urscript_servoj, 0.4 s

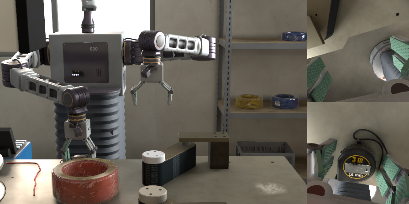R joints 83 3 -92 55 -94 83 -122, 662 57 21, 0 1 -100, -9 -100 -1, 83. L joints 101 57 -90 94 -84 99 -142, 594 320 212, 0 0 -100, 0 -100 0, 112. Torso joints 267. Camera 2207 357 576, -98 -2 -22, -2 100 -1
servoj([1.4552, 0.0544, -1.6127, 0.9679, -1.6368, 1.4531, -2.1275]) # right
rq_move(65) # right
servoj([1.7582, 0.9918, -1.5677, 1.6387, -1.4590, 1.7202, -2.4855]) # left
rq_move(0) # left
set_torso([0.267])

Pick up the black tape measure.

servoj([1.4561, 0.0509, -1.6127, 0.9621, -1.6348, 1.4575, -2.1339]) # right
rq_move(137) # right
